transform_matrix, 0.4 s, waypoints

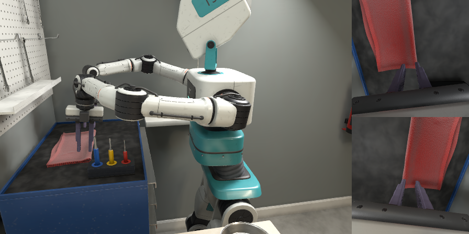R 609 -228 56, 12 2 -99, 98 16 12, 30. L 566 38 56, 12 1 -99, -98 -16 -12, 30. Base. Camera 295 942 477, -9 -94 -32, -100 9 1
right matrix: -0.162 0.980 0.116 0.609 0.987 0.161 0.023 -0.228 0.004 0.118 -0.993 0.056; gripper: 0.030
left matrix: 0.159 -0.980 0.117 0.566 -0.987 -0.159 0.014 0.038 0.004 -0.118 -0.993 0.056; gripper: 0.030
base: 0.000 0.000 0.000

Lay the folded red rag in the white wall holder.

right matrix: -0.162 0.986 0.049 0.594 0.987 0.162 0.010 -0.230 0.002 0.050 -0.999 0.052
left matrix: 0.159 -0.986 0.047 0.551 -0.987 -0.159 0.009 0.037 -0.001 -0.048 -0.999 0.052
